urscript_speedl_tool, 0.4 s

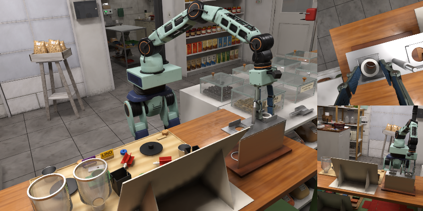R 404 468 912, 9 98 -15, -87 0 -50, 57. Base. Camera 647, -3 41 91, 100 8 0

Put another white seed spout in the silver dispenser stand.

speedl(in_tool([0.034, 0.045, -0.208, 0.00, -0.01, 0.00]), a=5)
rq_move(132)
set_base([0.000, 0.000, 0.000])
